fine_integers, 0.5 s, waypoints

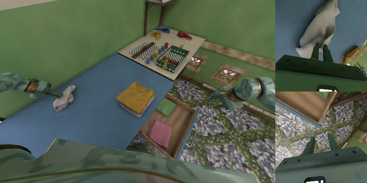R 461 -394 888, 20 6 -98, 95 25 21, 42. L 391 582 848, 22 -47 -85, 48 -71 52, 14. Base. Head 9 54. Camera 136 11 1371, 58 9 -81, 15 -99 0
46050,-39408,88800,18380,23779,2525,4238,39066,58242,84812,24943,7320,1130,1410,0,0,0,1514,9493

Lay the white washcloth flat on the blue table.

46046,-39415,88810,18381,23776,2525,4238,38678,59025,84318,24952,7315,1138,0,7,4,0,1514,9493
